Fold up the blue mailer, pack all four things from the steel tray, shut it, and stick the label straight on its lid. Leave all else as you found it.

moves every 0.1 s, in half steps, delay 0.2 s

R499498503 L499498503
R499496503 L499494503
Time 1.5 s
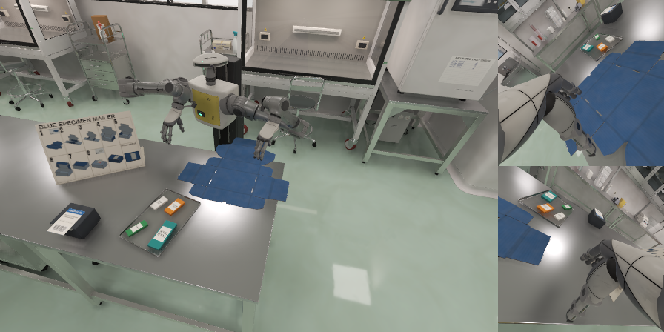C542 R404695526500600500448500414104t509490633i525612635m507613635r489613631e335649575 L523687487500600500552500586104t509510633i525388635m507387635r489387631e579697554

R499490503e502494499 L499488503e500492500
R499482503e501484497 L499482503e500484500
R499474503e501476497 L499474503e500476500
R499468503e501470497 L500466504e500468500
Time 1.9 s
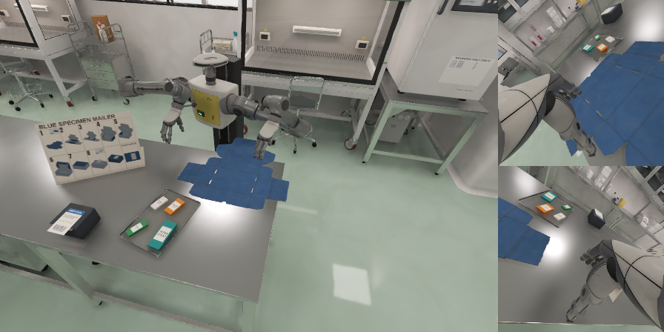C542 R404694526500600500448500414104t509490633i525612635m507613635r489613631e335648575 L523685486500600500552500586104t509510633i525388635m507387635r489387631e579696554

R499460503e502462499 L500458504e500460500
R499452503e502456499 L499452503e499454498
R500446504e502452499 L499446503e498450496
R499446503e502452499 L499444503e498450496
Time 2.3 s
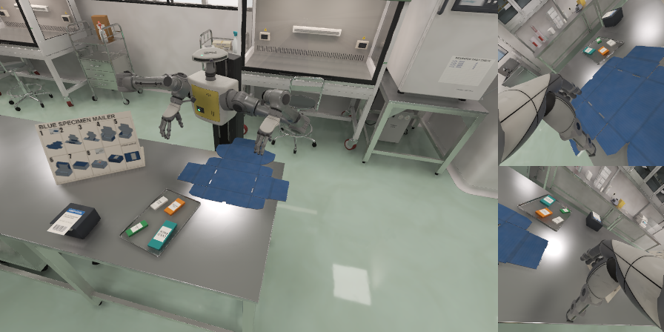C542 R404686526500600500448500414104t509490633i525612635m507613635r489613631e335641575 L523677487500600500552500586104t509510633i525388635m507387635r489387631e579689554

R499450503e502456499 L499448503e499452498
R501454502e502458499 L499456503e500456500
R501456502e502460499 L499458503e500458500
R500460504e501464497 L500458504e500460500
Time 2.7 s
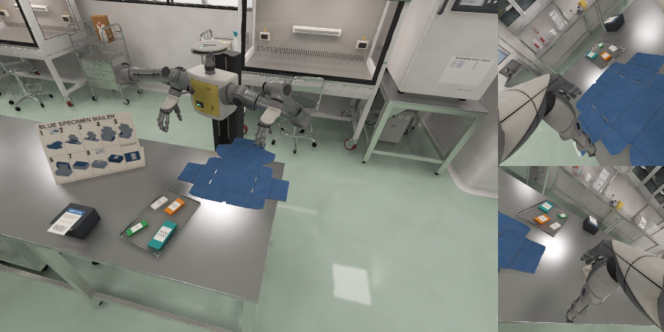C542 R404675526500600500448500414104t509490633i525612635m507613635r489613631e335631575 L523666486499600500552500586104t509510633i525388635m507387635r489387631e579678553

R500460504e501462497 L500456504e500460500
R499456503e502458499 L499454503e500458500
R499456503e502460499 L499458503e500458500
R499460503e501464497 L499460503e500462500
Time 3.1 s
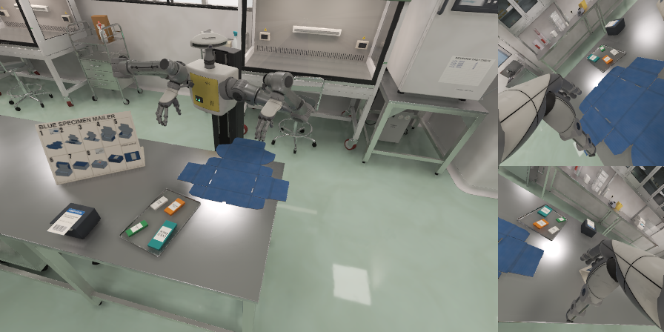C542 R404666526500600500448500414104t509490633i525612635m507613635r489613631e335622575 L523657487500600500552500586104t509510633i525388635m507387635r489387631e579669553

R499458503e501462497 L499456503e499460498
R499458503e502458499 L499456503e500458500
R500460504e502460499 L500460504e501460502
R500460504e501464497 L500460504e500462500
